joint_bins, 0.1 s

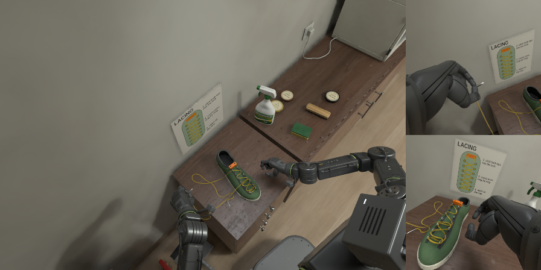R joints 30 50 -61 127 1 -52 91, 471 -76 147, 28 49 -83, 96 -5 29, 5, tips 15 27 91, 15 51 91, 6 37 62, -8 34 55, -18 33 50. L joints 60 79 -49 125 58 -52 69, 525 265 361, 33 -40 -85, -94 -18 -28, 0, tips 15 -32 91, 16 -44 92, 6 -37 54, -8 -35 49, -18 -34 44. Torso joints 780. Base. Camera 193 322 1295, 46 -22 -86, -59 -80 -10

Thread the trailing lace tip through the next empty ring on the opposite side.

128 128 128 128 128 128 128 15 128 128 128 128 128 128 128 128 128 128 128 128 128 128 128 120 125 121 127 114 137 133 0 128 128 128 128 128 128 128 128 128 128 128 128 128 128 128 128 128 128 128
